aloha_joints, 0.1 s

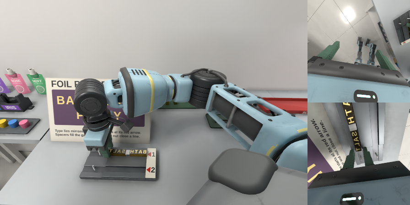R joints 114 31 -82 101 84 -95 -158, 507 -117 845, 0 1 -100, -75 66 1, 26. L joints 157 48 -85 115 126 -107 74, 380 209 1106, -1 0 -100, 0 -100 0, 110. Torso joints 335. Base. Head -40 38. Camera 203 -56 1249, 60 -51 -61, -64 -76 0
[2.741, 0.837, -1.489, 2.006, 2.197, -1.862, 1.283, 1.00, 1.988, 0.534, -1.432, 1.771, 1.469, -1.654, -2.761, 0.23, 0.335, 0.000, 0.000, 0.000, -0.701, 0.660]

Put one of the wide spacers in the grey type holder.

[2.739, 0.838, -1.490, 2.010, 2.196, -1.859, 1.284, 1.00, 2.045, 0.569, -1.410, 1.810, 1.533, -1.694, -2.708, 0.23, 0.337, 0.000, 0.000, 0.000, -0.699, 0.659]
